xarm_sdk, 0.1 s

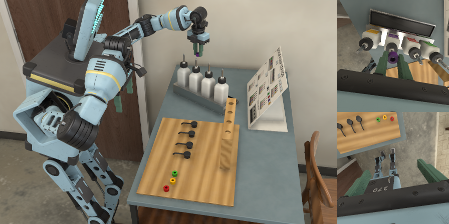R 318 -181 433, 0 0 -100, 0 -100 0, 110. L 476 503 276, 1 0 -100, 86 -50 0, 23. Base. Camera 741 -1183 1172, -20 77 -60, 97 23 -4
right.set_servo_cartesian([317.8, -181.5, 432.8, 179.9, 0.1, 0.0])
right.set_gripper_position(850)
left.set_servo_cartesian([475.9, 503.3, 276.0, 179.8, -0.2, 59.7])
left.set_gripper_position(174)
base.move(0.0, 0.0, 0.0)

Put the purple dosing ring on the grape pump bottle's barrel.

right.set_servo_cartesian([317.8, -181.2, 432.7, 179.9, 0.2, 0.0])
left.set_servo_cartesian([472.7, 496.9, 276.0, 179.7, -0.2, 59.7])
left.set_gripper_position(138)
